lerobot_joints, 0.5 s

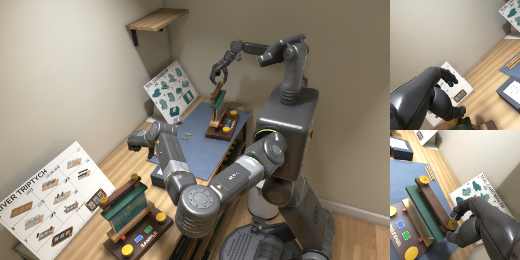R joints 119 82 -111 91 110 -64 -28, 448 -448 1118, -1 -1 -100, 82 57 -1, 34, tips 15 22 125, 24 71 126, 6 71 126, -10 40 66, -22 40 58. L joints 133 76 -121 125 70 -53 46, 456 285 1176, 26 -5 -96, -94 20 -26, 55, tips 15 -12 124, 24 -82 125, 7 -82 125, -10 -40 66, -22 -39 60. Torso joints 372. Base. Camera -129 891 1860, 40 -70 -59, -89 -45 -7
{"right_j1.pos": 118.5, "right_j2.pos": 81.7, "right_j3.pos": -111.5, "right_j4.pos": 91.3, "right_j5.pos": 110.5, "right_j6.pos": -63.8, "right_j7.pos": -28.5, "right_grip.pos": 35, "right_thumb_x.pos": 15.0, "right_thumb_y.pos": 22.3, "right_thumb_z.pos": 124.8, "right_index_x.pos": 23.9, "right_index_y.pos": 71.2, "right_index_z.pos": 125.5, "right_middle_x.pos": 6.4, "right_middle_y.pos": 70.9, "right_middle_z.pos": 125.7, "right_ring_x.pos": -9.6, "right_ring_y.pos": 40.3, "right_ring_z.pos": 66.2, "right_little_x.pos": -21.9, "right_little_y.pos": 39.5, "right_little_z.pos": 58.2, "left_j1.pos": 133.0, "left_j2.pos": 75.7, "left_j3.pos": -120.6, "left_j4.pos": 124.5, "left_j5.pos": 69.6, "left_j6.pos": -52.5, "left_j7.pos": 45.8, "left_grip.pos": 57, "left_thumb_x.pos": 15.0, "left_thumb_y.pos": -12.0, "left_thumb_z.pos": 124.2, "left_index_x.pos": 23.5, "left_index_y.pos": -81.7, "left_index_z.pos": 125.2, "left_middle_x.pos": 6.8, "left_middle_y.pos": -82.1, "left_middle_z.pos": 124.8, "left_ring_x.pos": -10.1, "left_ring_y.pos": -40.0, "left_ring_z.pos": 66.1, "left_little_x.pos": -21.7, "left_little_y.pos": -38.9, "left_little_z.pos": 59.6, "t1.pos": 372.5, "forward.pos": 0.0, "left.pos": 0.0, "turn_left.pos": 0.0}

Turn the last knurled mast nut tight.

{"right_j1.pos": 109.4, "right_j2.pos": 66.4, "right_j3.pos": -108.3, "right_j4.pos": 64.6, "right_j5.pos": 133.9, "right_j6.pos": -90.9, "right_j7.pos": -86.5, "right_grip.pos": 35, "right_thumb_x.pos": 14.2, "right_thumb_y.pos": 22.1, "right_thumb_z.pos": 124.8, "right_index_x.pos": 23.8, "right_index_y.pos": 70.8, "right_index_z.pos": 125.5, "right_middle_x.pos": 6.4, "right_middle_y.pos": 70.9, "right_middle_z.pos": 125.7, "right_ring_x.pos": -9.6, "right_ring_y.pos": 40.4, "right_ring_z.pos": 65.9, "right_little_x.pos": -21.3, "right_little_y.pos": 39.6, "right_little_z.pos": 59.3, "left_j1.pos": 133.1, "left_j2.pos": 75.7, "left_j3.pos": -120.6, "left_j4.pos": 124.6, "left_j5.pos": 69.6, "left_j6.pos": -52.6, "left_j7.pos": 45.9, "left_grip.pos": 58, "left_thumb_x.pos": 14.8, "left_thumb_y.pos": -12.2, "left_thumb_z.pos": 124.3, "left_index_x.pos": 23.5, "left_index_y.pos": -81.9, "left_index_z.pos": 125.2, "left_middle_x.pos": 6.7, "left_middle_y.pos": -82.8, "left_middle_z.pos": 124.8, "left_ring_x.pos": -10.1, "left_ring_y.pos": -40.1, "left_ring_z.pos": 66.1, "left_little_x.pos": -21.4, "left_little_y.pos": -38.9, "left_little_z.pos": 59.7, "t1.pos": 372.4, "forward.pos": 0.0, "left.pos": 0.0, "turn_left.pos": 0.0}
